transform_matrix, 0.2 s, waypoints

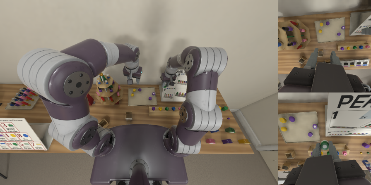R 458 -205 203, 1 1 -100, 16 -99 0, 29. L 398 31 330, 15 -2 -99, -26 -96 -2, 43. Base. Head 0 57. Camera 12 0 787, 54 0 -84, 0 -100 0
right matrix: 0.987 0.159 0.013 0.458 0.159 -0.987 0.007 -0.205 0.014 -0.004 -1.000 0.203; gripper: 0.029
left matrix: 0.952 -0.265 0.153 0.398 -0.265 -0.964 -0.022 0.031 0.153 -0.020 -0.988 0.330; gripper: 0.043
base: 0.000 0.000 0.000
head: -0.001 0.994

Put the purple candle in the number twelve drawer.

right matrix: 0.998 0.066 0.002 0.451 0.066 -0.998 -0.003 -0.253 0.002 0.003 -1.000 0.201; gripper: 0.000
left matrix: 0.935 -0.338 0.106 0.408 -0.337 -0.941 -0.031 -0.011 0.110 -0.006 -0.994 0.292
